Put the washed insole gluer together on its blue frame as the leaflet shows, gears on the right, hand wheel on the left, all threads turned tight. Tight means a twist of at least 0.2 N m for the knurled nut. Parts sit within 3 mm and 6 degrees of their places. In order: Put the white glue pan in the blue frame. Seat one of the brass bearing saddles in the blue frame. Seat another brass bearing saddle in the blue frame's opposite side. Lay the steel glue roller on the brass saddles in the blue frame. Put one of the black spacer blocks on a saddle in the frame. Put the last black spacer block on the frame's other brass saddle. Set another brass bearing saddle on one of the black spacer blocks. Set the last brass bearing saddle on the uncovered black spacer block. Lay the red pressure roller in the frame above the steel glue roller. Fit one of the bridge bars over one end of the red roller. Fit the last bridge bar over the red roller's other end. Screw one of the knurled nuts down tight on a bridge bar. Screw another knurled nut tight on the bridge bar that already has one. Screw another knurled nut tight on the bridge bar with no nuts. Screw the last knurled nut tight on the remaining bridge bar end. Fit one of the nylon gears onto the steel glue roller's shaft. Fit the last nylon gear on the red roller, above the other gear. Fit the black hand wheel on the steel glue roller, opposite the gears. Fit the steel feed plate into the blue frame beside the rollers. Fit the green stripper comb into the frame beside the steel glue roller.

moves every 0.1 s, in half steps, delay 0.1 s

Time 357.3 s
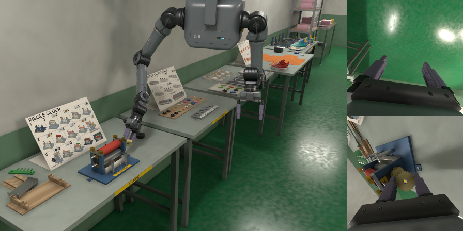C522 R438703649471567431556570545046e453609757 L596644605499594465595490471094e624623705

R500484490462562448500
R500482490460560449500e557524510
R498482490457558447500
R500482490456554447500
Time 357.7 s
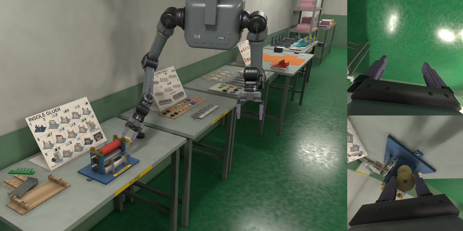C522 R438699647463559428589545491046e467615759 L596644605499594465595490471094e624623705

R500484490456550449500
R501488494466540460500
R499492496477526474500
R500494498488512488500
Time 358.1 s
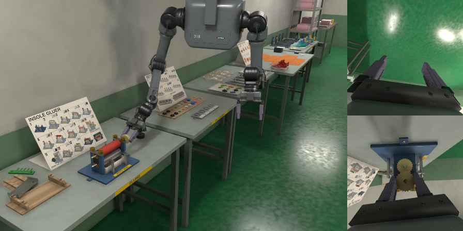C522 R438697646457552426589508454046e476618759 L596644605499594465595490471094e624623705

R500498498495504495500
hold
hold
hold
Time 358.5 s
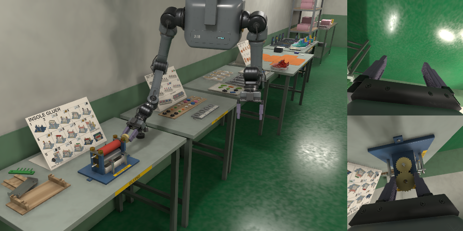C522 R438696645456550425586500449046e479618759 L596644605499594465595490471094e624623705

R500500498
R499500496
R497500494
R497500493
R494500491
